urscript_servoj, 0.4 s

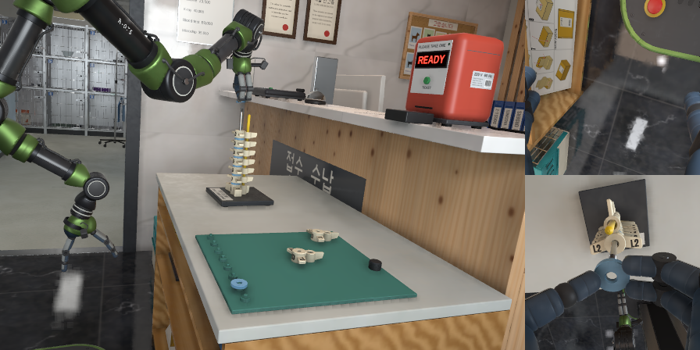R joints -35 50 77 29 -93 135, 608 206 1065, 11 3 -99, -4 -100 -4, 18, tips 0 -18 129, 12 16 131, -12 17 131. L joints 4 -33 92 0 -85 0, 165 227 548, 24 2 -97, -97 -7 -24, 126, tips 0 75 145, 12 -74 147, -12 -74 147. Torso joints 583. Base. Camera 172 -1076 1118, 38 90 -21, 93 -36 9
servoj([-0.6080, 0.8702, 1.3353, 0.5091, -1.6304, 2.3632]) # right
rq_move(219) # right
set_thumb([0.000, -0.018, 0.129]) # right
set_index([0.012, 0.016, 0.131]) # right
set_middle([-0.012, 0.017, 0.131]) # right
servoj([0.0674, -0.5826, 1.6095, 0.0032, -1.4772, 0.0064]) # left
rq_move(0) # left
set_thumb([0.000, 0.075, 0.145]) # left
set_index([0.012, -0.074, 0.147]) # left
set_middle([-0.012, -0.074, 0.147]) # left
set_torso([0.583])
set_base([0.000, 0.000, 0.0000])

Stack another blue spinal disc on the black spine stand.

servoj([-0.6043, 0.8652, 1.3190, 0.5105, -1.6136, 2.3505]) # right
rq_move(249) # right
set_thumb([0.000, -0.014, 0.127]) # right
set_index([0.012, 0.015, 0.130]) # right
set_middle([-0.012, 0.014, 0.130]) # right
set_base([0.000, 0.000, -0.0003])
